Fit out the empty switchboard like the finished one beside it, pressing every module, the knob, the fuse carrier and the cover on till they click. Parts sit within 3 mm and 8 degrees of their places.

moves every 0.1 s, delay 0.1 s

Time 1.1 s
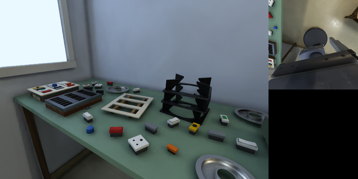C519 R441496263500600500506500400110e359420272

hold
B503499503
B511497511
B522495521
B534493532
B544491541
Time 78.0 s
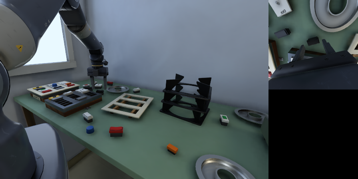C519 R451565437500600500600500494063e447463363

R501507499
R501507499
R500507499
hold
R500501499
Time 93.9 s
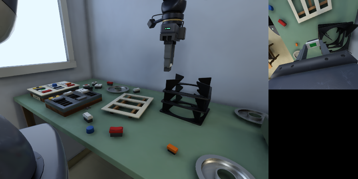C519 R531518370501600500545500589044e475431315

R435501509500501501500
R435503509500502501500
R436504509
R436505509
R436507509500501501500
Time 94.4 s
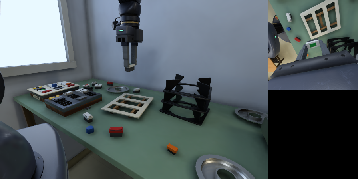C519 R496520375501600500548500588044e458424309

R436509510501502501500
R437510510501502501500
R437512510500502501500
R439515510
R438519510500501501500
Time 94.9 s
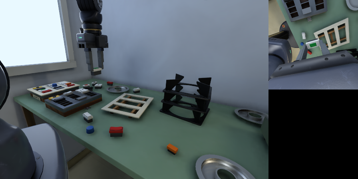C519 R461525380501600500551500586044e449423308

R440521510501502501500
R441525510500502501500
R444530509
R452537508500501500500
R460542507501502500500
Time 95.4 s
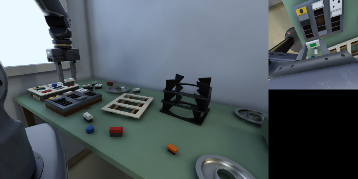C519 R430540385501600500553500585044e440426318

R477536505
R489529502500501501500
R497515501
R500505500
R501500500
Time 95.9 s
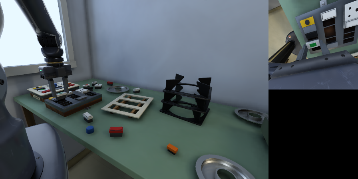C519 R420554387501600500555500584044e433433331

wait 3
R501500500
hold
hold
R501499499
hold
hold
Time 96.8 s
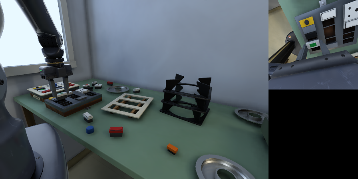C519 R421555387501600500555500584044e433433331

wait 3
R500503499
R500507499
R500508500
R500508500
R500509499
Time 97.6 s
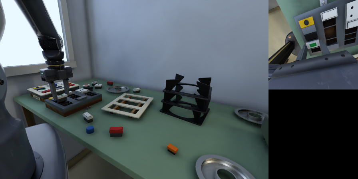C519 R421557387501600500555500584044e433434333

R501510499
R501512499
R501513499
R500518499
R500521499500500500500
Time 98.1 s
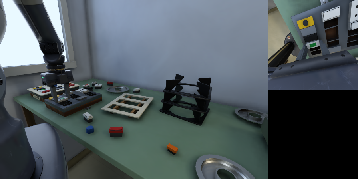C519 R421562387500600500555500584044e432436336

R501516499
hold
hold
R501507499
R501500499
R501498499
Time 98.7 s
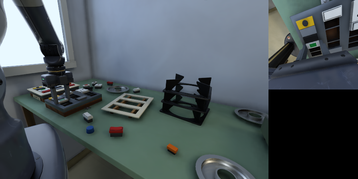C519 R421563387500600500555500584044e432437336

hold
hold
R500498499500500500510
hold
hold
R501499499
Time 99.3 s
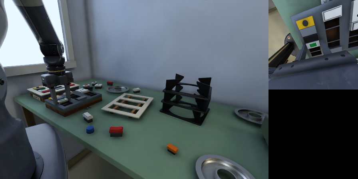C519 R421563387500600500555500584054e432436336

hold
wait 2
R501492499500498500509
R503484497500494500500
R512483492500485500500
R523486486500475500500
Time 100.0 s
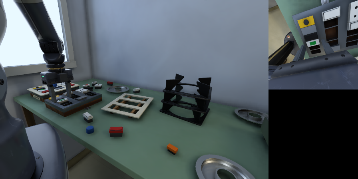C519 R421559387500600500551500586063e433435334

R531490481500469500500
R534494478500467500500
R535498477500466500500
R536500477500464499500
R536503478500464499500
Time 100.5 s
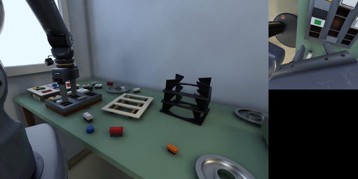C519 R437555377500600500498500600063e441429324

R535505478500465500500
R533508479500467500500
R528511482500470499500
R519513488500477499500
R511512493500485500500
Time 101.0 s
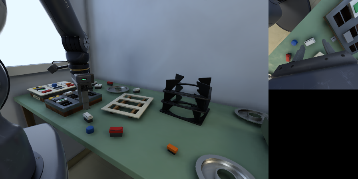C519 R455558366500600500440500580063e449427321

R505507496500492500500
hold
hold
hold
hold
hold
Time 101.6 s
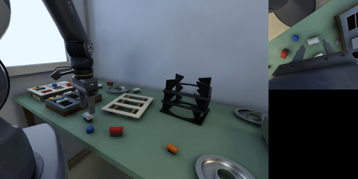C519 R458562364500600500429500570063e450429323

hold
R500503500
R499506500
R499508500
R500507499
R500507499
R500508499
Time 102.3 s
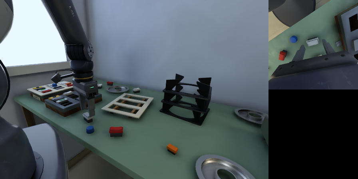C519 R457565365500600500429500570063e451430326

R500508499
R501507499
hold
hold
hold
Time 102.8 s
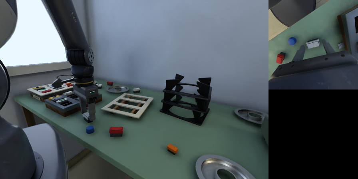C519 R457568365500600500429500570063e451432330

R500500499
hold
hold
R500499499500500500469
hold
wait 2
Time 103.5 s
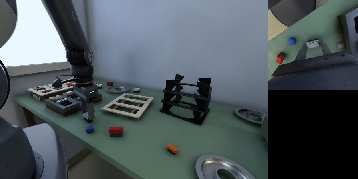C519 R457568364500600500429500570045e451432330

hold
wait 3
R500492499501502500500
R499483500501505500500
R494476503500515500500
R488474507499525500500
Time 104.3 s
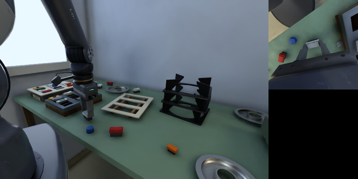C519 R457565365500600501431499573044e451430327

R480475512500531500500
R473479515500534500500
R469484517500535501500
R469488519500535501500
R468492520500535501500
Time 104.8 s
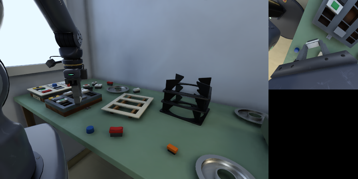C519 R445553372501600500481500598044e444427320

R467495520500535500500
R470500517500533500500
R473504515500530501500
R482507511500523501500
R490508506501515500500
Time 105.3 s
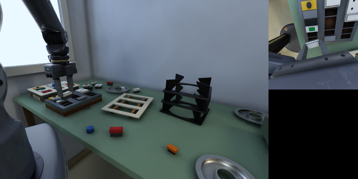C519 R428552382501600500542500591044e437430326

R496506502501507500500
R500502500500502501500
hold
R501499499
R500499499
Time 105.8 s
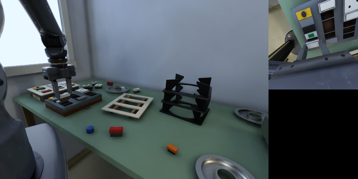C519 R426555384500600500555500584044e436432329

hold
R500499499
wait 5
R500503499
R499506499
R499508499
R500508499
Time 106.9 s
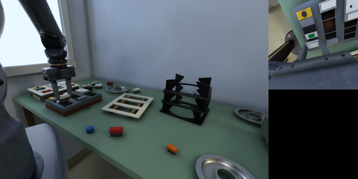C519 R425556384500600500554500584044e435432330

R501509499
R501510500
R501512500
R500514499
R500517499
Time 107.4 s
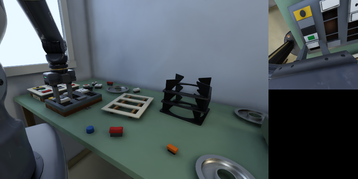C519 R425561384500600500554500584044e435434333

R500519499
R500517499
hold
hold
R500507499
R500500499
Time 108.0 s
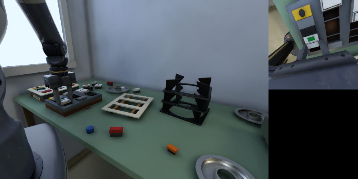C519 R425563384500600500554500584044e434435335

R500498499
hold
hold
R500498499500500500510
hold
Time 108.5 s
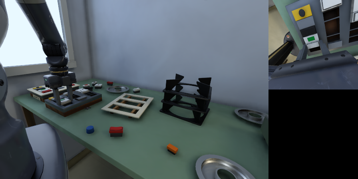C519 R425563384500600500554500584045e434435334

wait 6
R501500499
hold
hold
hold
R501491499500501500509
R505482496500504500500
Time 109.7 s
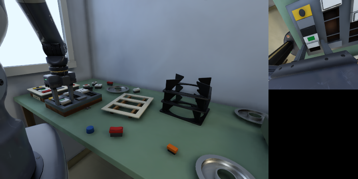C519 R425562384500600500554500584054e434435334

R518478487500509500500
R532481478500514500500
R543485471500518500500
R548490467500520500500
R550495466500521500500
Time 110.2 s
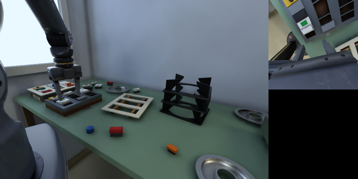C519 R438553376500600500570500571063e441428322

R551498466500521499500
R550500466499520499500
R550502466499520499500
R550506466500520499500
R550508466500520499500
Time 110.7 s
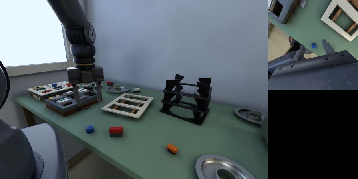C519 R465552357500600500592500539063e451424310

R547512467500519500500
R541515472500517500500
R528517481499513499500
R516517489499509499500
R507510496
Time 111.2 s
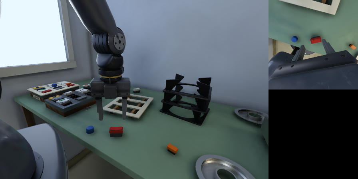C519 R487559342500600500600500508063e462425310

R503503499
hold
hold
hold
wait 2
R500503499500501500500
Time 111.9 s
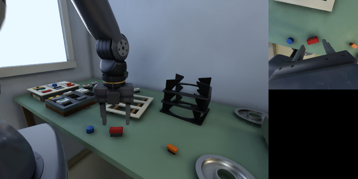C519 R489561341500600500600500504063e465427312

R499507499
R499508500
R500508500
R500508499
R500508499
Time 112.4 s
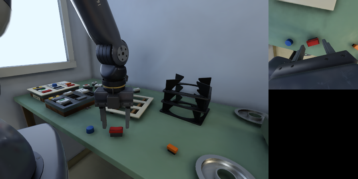C519 R489565341500600500600500503063e467428315

R500508499
R500507500
R500504499
hold
hold
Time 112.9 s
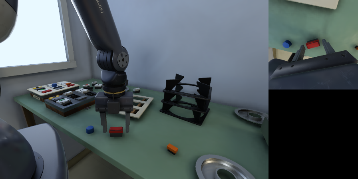C519 R489569341500600500600500503063e470430318

hold
R500499500500500500469
hold
hold
R500500499
hold
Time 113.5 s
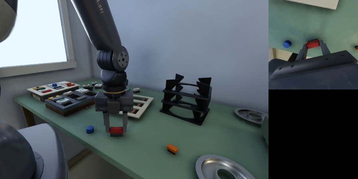C519 R489569341500600499600500503045e470430318

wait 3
R500491499500499500500
R498482501500497500500
R488473507500491500500
R477469515500485500500
R465471522500482500500
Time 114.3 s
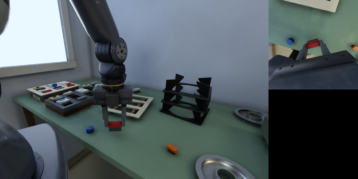C519 R487562343500600499600500510044e464427313

R458477527500480500500
R454483531500479501500
R453488532500480501500
R452491532501480501500
R452494532501479501500
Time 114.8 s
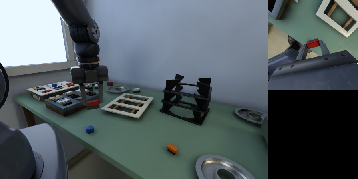C519 R464550358501600499589499545044e450423309

R452498532500479501500
R453501532500480501500
R455506530500481501500
R461510526500483501500
R474513518501487501500
